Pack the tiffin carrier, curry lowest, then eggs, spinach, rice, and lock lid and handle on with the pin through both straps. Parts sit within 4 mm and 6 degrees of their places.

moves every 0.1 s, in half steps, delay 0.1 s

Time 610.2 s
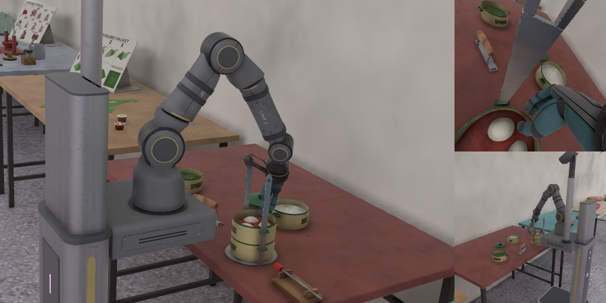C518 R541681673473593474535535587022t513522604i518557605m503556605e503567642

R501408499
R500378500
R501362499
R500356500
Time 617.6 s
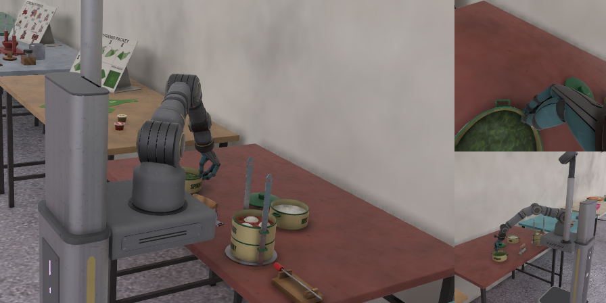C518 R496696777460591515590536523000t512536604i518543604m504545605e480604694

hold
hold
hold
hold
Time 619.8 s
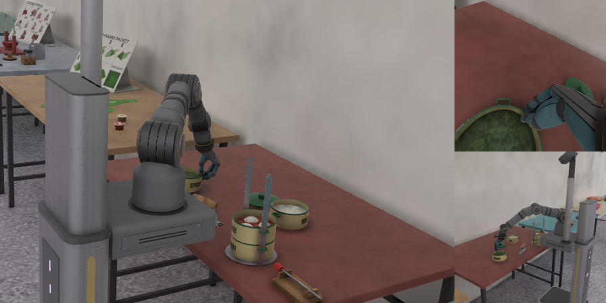C518 R496695777460591515590536523000t513536604i517543604m503544605e480604694

R501488499
R503476497
R504458493500498503500
R506440486500496503500
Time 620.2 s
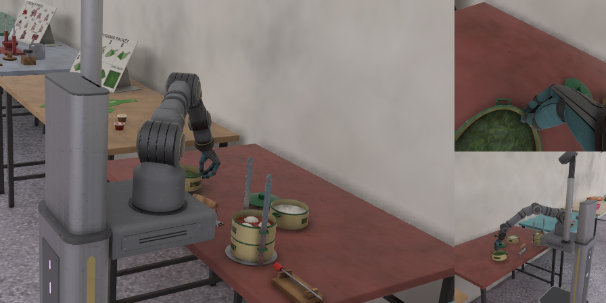C518 R497693777460591515590536523000t513536604i517543604m503544605e480602694

R512420475500492503500
R517406463500488503500
R523398449500484503500
R526398438499480501500
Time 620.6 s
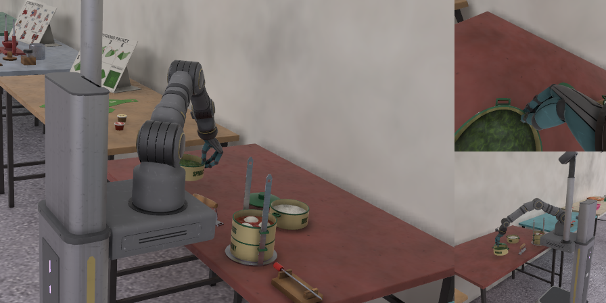C518 R499680772459590513589536529000t513536604i517543604m503544605e482590688

R530400431499476501500
R532402430499476501500
R533404425499476501500
R535406424499476501500
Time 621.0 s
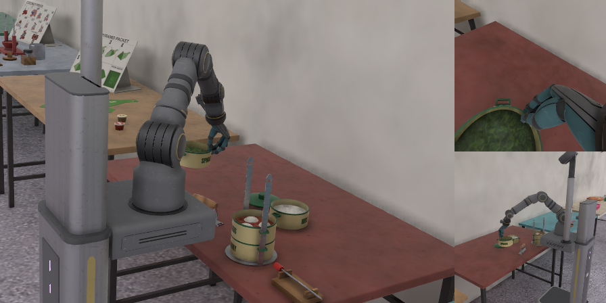C518 R503664761458591507585536540000t513536604i517543604m503544605e485577676

R535408421499476501500
R536410420500476503500
R535414418500476503500
R536416417500476503500
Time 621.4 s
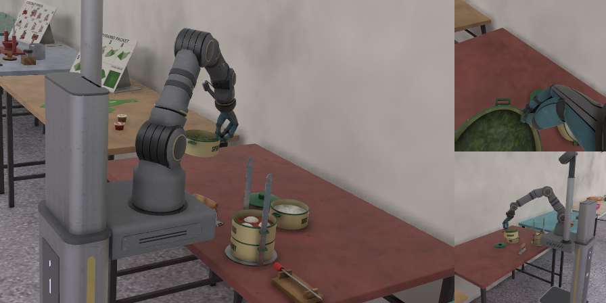C518 R509650748458591502579536550000t513536604i517543604m503544605e487568663

R538420416499476501500
R538422413497476503500
R539426411497476503500
R541428407499476501500
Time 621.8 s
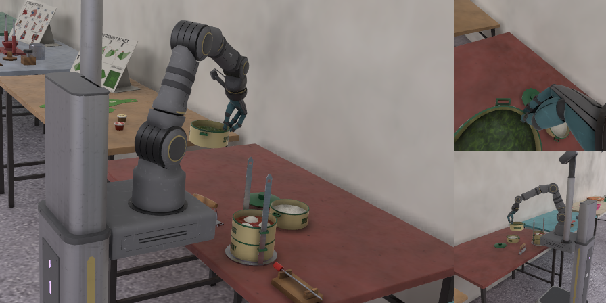C518 R514638734458590496571536560000t513536604i517543604m503544605e484562651

R542432406499476501500
R543438401499476501500
R545444400499476501500
R546450396499476504500
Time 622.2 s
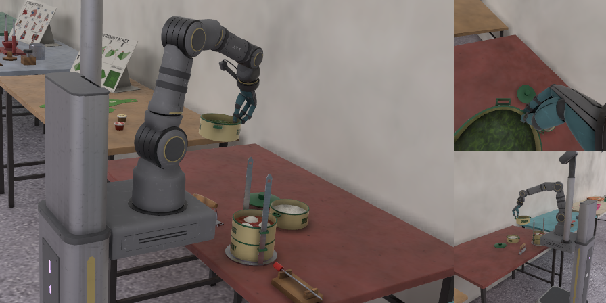C518 R521628719459591490563536569000t513536604i517543604m503544605e480559642

R546454396499476504500
R548462394499478501500
R548470394499478501500
R548478392499478501500
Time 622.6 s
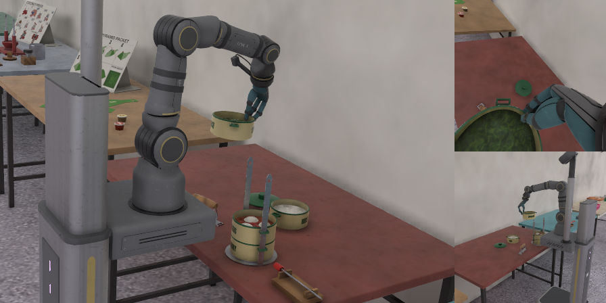C518 R528622702460591485553536577000t513536604i517543604m503544605e476558637

R549486390499476501500
R548494389499476501500
R548504389499476501500
R546512393497476503500
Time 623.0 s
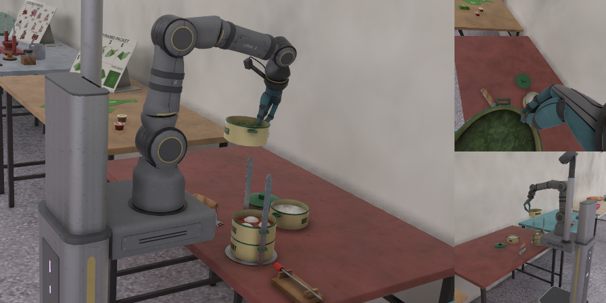C518 R536620684463591481543536583000t513536604i517543604m503544605e476558634

R543518399497478503500
R539522411499480501500
R530520431497486500500
R520514452497490500500
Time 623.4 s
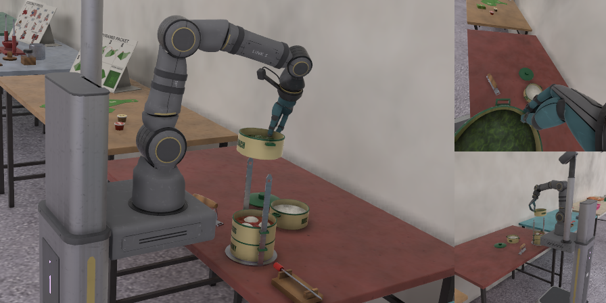C518 R542624669465590476533536587000t513536604i517543604m503544605e479558634

R513508473497494500500
hold
hold
hold
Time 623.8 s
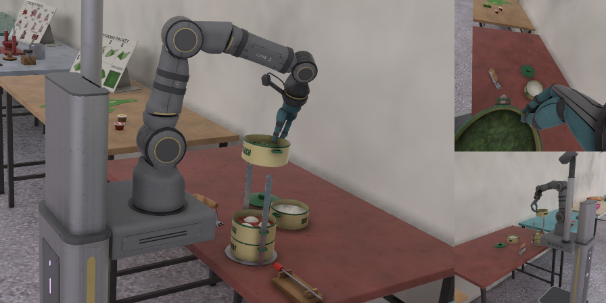C518 R544625665466590475531536588000t513536604i517543604m503544605e480559635

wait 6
R500498500
R500500500
hold
hold
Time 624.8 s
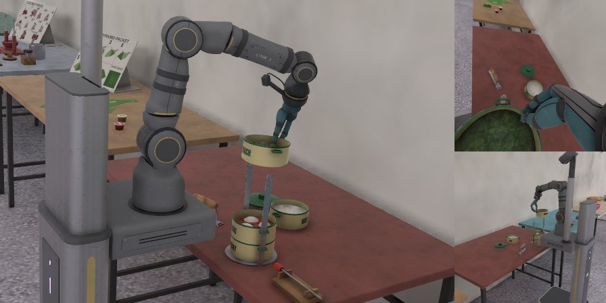C518 R544626665466590475531536588000t513536604i517543604m503544605e480559635

hold
R500500508
R497502517500500500500
R491506531503498497500
R488510539507498496500
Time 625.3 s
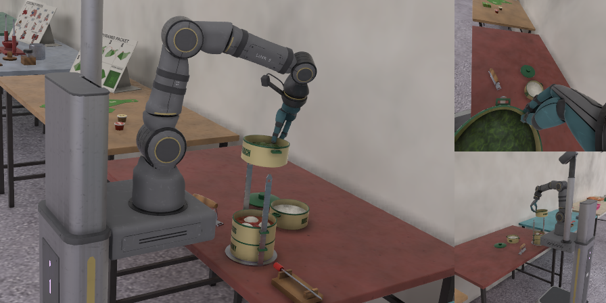C518 R543626667466591475531536588000t513536604i517543604m503544605e480559635

R488520539507498496500
R491534531507498496500
R496548518
R497556508501500499500
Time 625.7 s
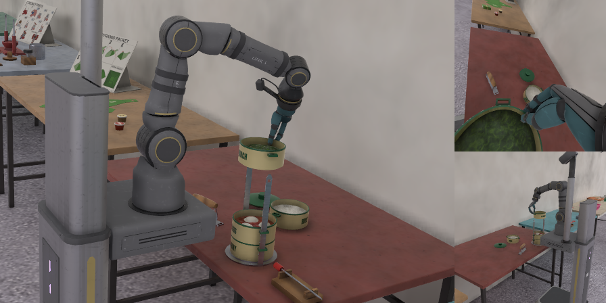C518 R541631673469593479531531590000t513536604i517543604m503544605e479559635

R500552503
R500540500
R500524500
hold
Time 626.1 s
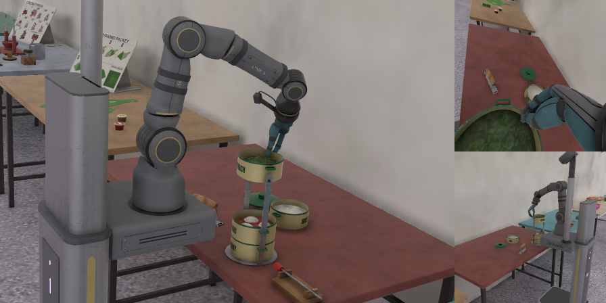C518 R541639674469593479531530590000t513536604i517543604m503544605e481559636

hold
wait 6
R503500500
R503502500
R501510499
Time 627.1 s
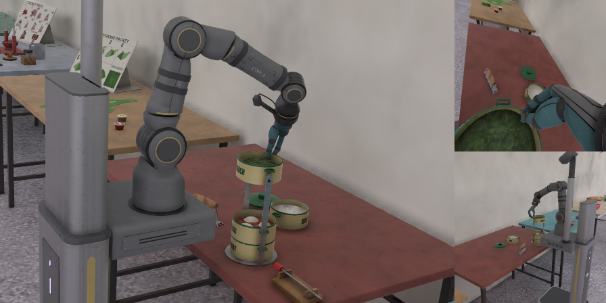C518 R541640673469593479531530590000t513536604i517543604m503544605e482559636

R501518499
R501534499
R501548499
R501572499
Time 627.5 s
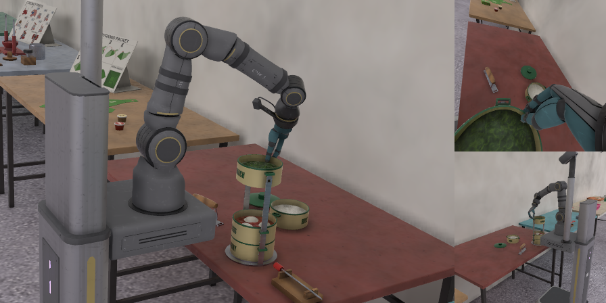C518 R541643673469593479531530590000t513536604i517543604m503544605e484559637

R501590499
R501602499
R500602500
R500584500
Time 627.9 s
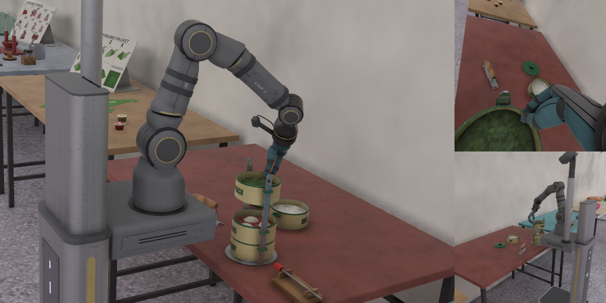C518 R541658673469593479531530590000t513536604i517543604m503544605e491562640

R500562500
R500538500
R500522500
R501510499
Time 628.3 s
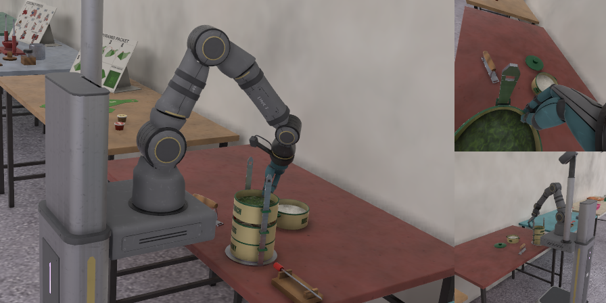C518 R541668673469593479531530590000t513536604i517543604m503544605e497564642

hold
hold
hold
hold
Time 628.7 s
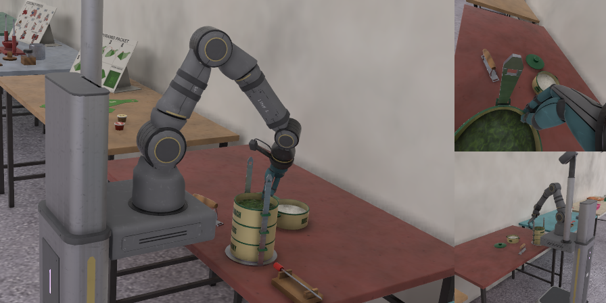C518 R541670673469593479531530590000t513536604i517543604m503544605e497564642

R500500500500500500500t504521490i499488494m501492496
Rt501500500i500499500m500499500
Rt500499500i500501500m500501500
R500498500500500500500t500499500i500502500m499502500
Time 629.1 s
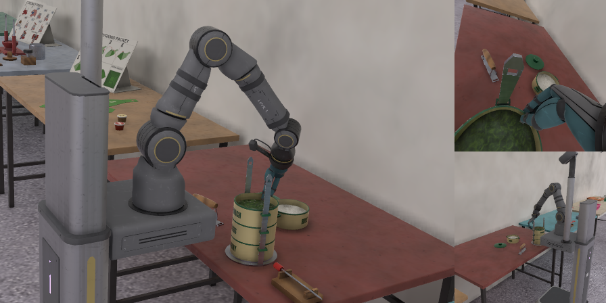C518 R541670673469593480531530590000t513533605i517544605m503544605e497564642

Rt500499500i500502500m500503500
Rt500499499i500503500m500504500
R501500499t500491499i500509500m500509500
Rt500489499i500511500m500510500
Rt500491500i500508500
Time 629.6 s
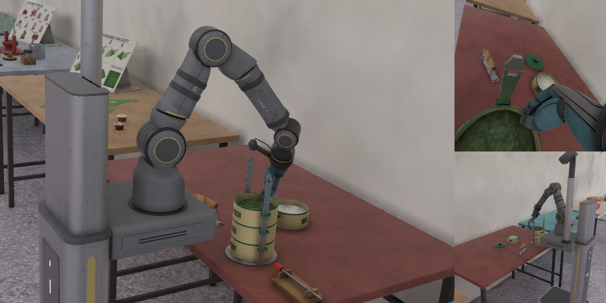C518 R541669673469593480531530590010t513529604i517550604m503551605e497564642

Ri500504501
hold
hold
R500492500
R500478500
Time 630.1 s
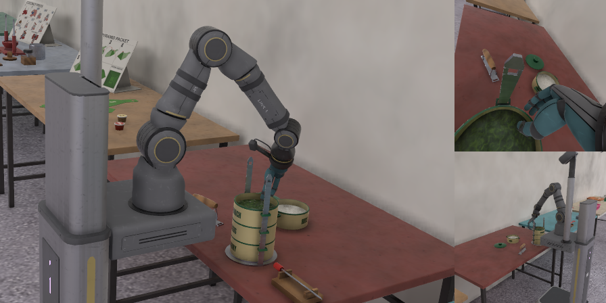C518 R541669673469593480531530590022t513522604i517557605m503557605e497564642

R500464500
R500456500
R500460500
hold
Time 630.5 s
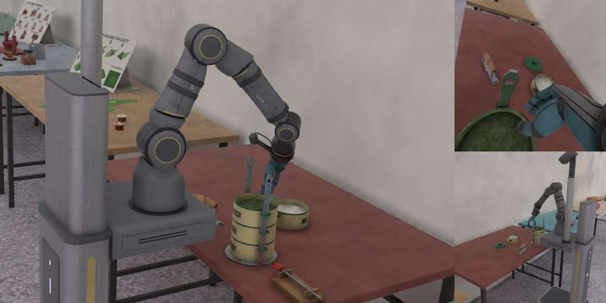C518 R541663673470593480531530590022t513522604i517557605m503557605e493562640

hold
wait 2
R503500500
R504500504499494499500
R510504513497478497500
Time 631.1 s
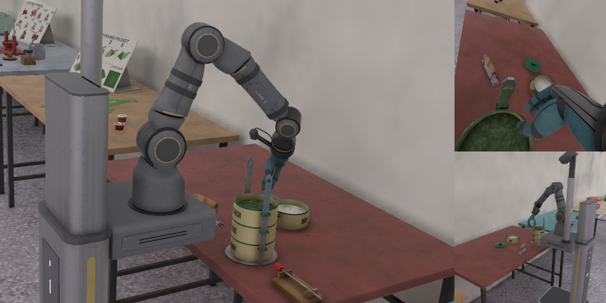C518 R541662673469593480531530590022t513522604i517557605m503557605e492562640

R517508528496452496500
R526516544493424493500
R533524563493398490500e563540556
R537534581492376489500e567554574
